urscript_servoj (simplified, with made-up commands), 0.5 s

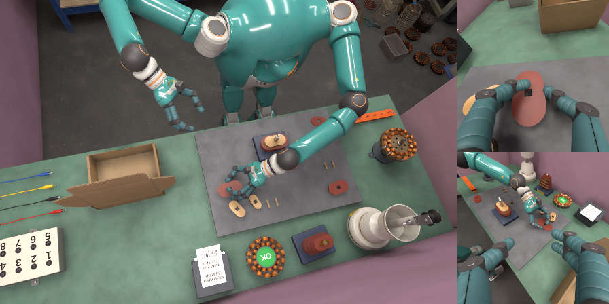R joints 101 143 -72 128 -31 55 -142, 347 -352 262, 54 54 -65, 76 -64 11, 59, tips 0 -39 145, 12 37 147, -12 38 146. L joints 101 18 -79 66 -72 32 -130, 529 -262 36, 7 -80 -60, -99 2 -15, 32, tips 0 25 144, 12 -12 142, -12 -37 147. Torso joints 438. Base. Camera 742 -404 1062, -31 15 -94, 23 97 8
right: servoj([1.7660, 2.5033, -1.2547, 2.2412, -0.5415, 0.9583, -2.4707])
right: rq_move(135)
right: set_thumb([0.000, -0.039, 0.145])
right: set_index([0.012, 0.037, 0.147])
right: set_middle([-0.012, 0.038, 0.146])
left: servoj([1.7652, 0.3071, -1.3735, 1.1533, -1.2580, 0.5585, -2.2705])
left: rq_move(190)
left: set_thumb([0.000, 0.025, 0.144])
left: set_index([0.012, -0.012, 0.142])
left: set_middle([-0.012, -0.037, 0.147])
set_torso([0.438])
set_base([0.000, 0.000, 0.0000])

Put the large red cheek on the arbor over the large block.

right: servoj([1.7692, 2.5070, -1.2493, 2.2406, -0.5387, 0.9625, -2.4692])
right: set_middle([-0.012, 0.038, 0.147])
left: servoj([1.8170, 0.3415, -1.4102, 1.1981, -1.2208, 0.5397, -2.2408])
left: rq_move(202)
left: set_thumb([0.000, 0.026, 0.145])
left: set_index([0.012, -0.026, 0.146])
left: set_middle([-0.012, -0.026, 0.146])
set_torso([0.437])
